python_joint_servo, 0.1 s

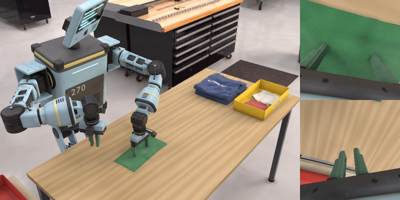R joints 102 47 -88 108 -88 93 -59, 437 -224 241, -1 0 -100, 86 51 -1, 18. L joints 96 16 -120 89 -96 59 80, 435 73 15, 1 0 -100, 7 -100 0, 96. Torso joints 504. Base. Camera 1406 -871 1138, -59 63 -51, 74 68 -2
right.servo_j([1.780, 0.828, -1.527, 1.890, -1.533, 1.627, -1.037])
right.gripper.move(0.018)
left.servo_j([1.674, 0.283, -2.087, 1.559, -1.668, 1.032, 1.400])
left.gripper.move(0.096)
torso.move(0.504)
base.move(0.000, 0.000, 0.000)

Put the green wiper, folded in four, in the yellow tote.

right.servo_j([1.780, 0.827, -1.527, 1.888, -1.533, 1.627, -1.038])
left.servo_j([1.667, 0.280, -2.088, 1.551, -1.671, 1.028, 1.397])
